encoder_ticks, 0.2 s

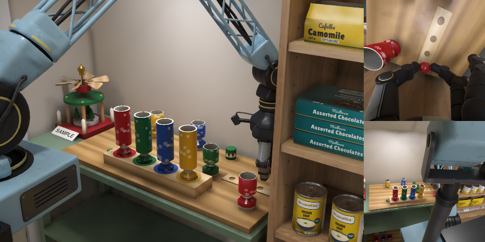R joints 15 49 -16 96 18 39 -50, 689 -311 88, -2 0 -100, 98 18 -2, 24, tips 0 -23 175, 30 105 171, 0 24 178, -30 106 171. Torso joints 549. Camera -440 -733 717, 79 49 -38, 52 -85 -1
2215,2606,1867,3140,2256,2486,1474,24,0,-23,175,30,105,171,0,24,178,-30,106,171,549

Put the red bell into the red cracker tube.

2185,2543,1851,3160,2236,2531,1502,8,0,-18,173,30,99,174,0,15,175,-30,102,173,549
